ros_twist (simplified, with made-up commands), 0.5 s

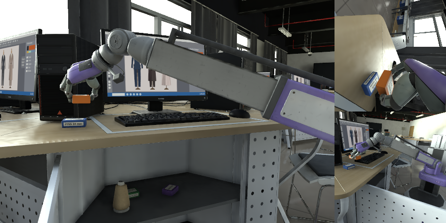R 823 -428 461, 15 -69 -71, 98 19 1, 46, tips 15 14 122, 24 76 123, 6 76 123, -8 29 64, -17 31 56. Camera 665 366 498, -15 -98 -11, -99 15 1

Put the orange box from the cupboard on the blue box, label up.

twist: {linear: {x: 0.054, y: -0.055, z: -0.056}, angular: {x: -0.01, y: 0.02, z: 0.27}}
gripper: {position: 0.031}
thumb: {thumb_x: 0.000, thumb_y: 0.000, thumb_z: 0.000}
index: {index_x: 0.000, index_y: 0.000, index_z: 0.000}
middle: {middle_x: 0.000, middle_y: 0.000, middle_z: 0.000}
ring: {ring_x: 0.000, ring_y: 0.000, ring_z: 0.000}
little: {little_x: 0.000, little_y: 0.000, little_z: 0.000}
